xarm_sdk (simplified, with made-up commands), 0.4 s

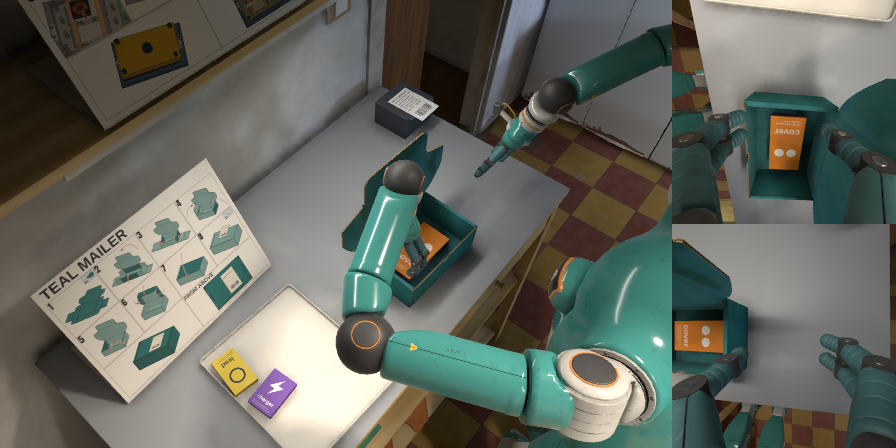R 461 -236 983, 35 18 -92, 2 -98 -18, 79, tips 0 -49 145, 12 47 147, -12 47 147. L 476 109 982, 1 -1 -100, 100 -2 1, 82, tips 0 50 146, 12 -49 147, -12 -49 147. Base. Camera 107 712 2008, 40 -45 -80, -76 -65 -1
right.set_servo_cartesian([460.6, -236.1, 983.1, -169.0, -20.2, -2.5])
right.set_gripper_position(532)
right.move_thumb(0.0, -48.7, 145.4)
right.move_index(11.5, 47.4, 146.6)
right.move_middle(-11.5, 47.4, 146.8)
left.set_servo_cartesian([475.8, 109.3, 981.6, 179.4, 0.8, 88.9])
left.set_gripper_position(549)
left.move_thumb(0.0, 49.7, 145.6)
left.move_index(11.5, -48.9, 146.6)
left.move_middle(-11.5, -49.0, 146.7)
base.move(0.0, 0.0, 0.0)

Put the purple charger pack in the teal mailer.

right.set_servo_cartesian([460.6, -236.8, 982.9, -169.0, -20.2, -2.6])
right.set_gripper_position(536)
right.move_thumb(0.0, -49.0, 145.4)
right.move_index(11.5, 47.7, 146.6)
right.move_middle(-11.5, 47.6, 146.8)
left.set_servo_cartesian([459.9, 233.4, 993.0, 179.7, 0.1, 90.7])
left.set_gripper_position(506)
left.move_thumb(0.0, 47.2, 145.7)
left.move_index(11.5, -46.1, 146.6)
left.move_middle(-11.5, -46.1, 146.7)
base.move(-0.2, -0.2, 0.0)
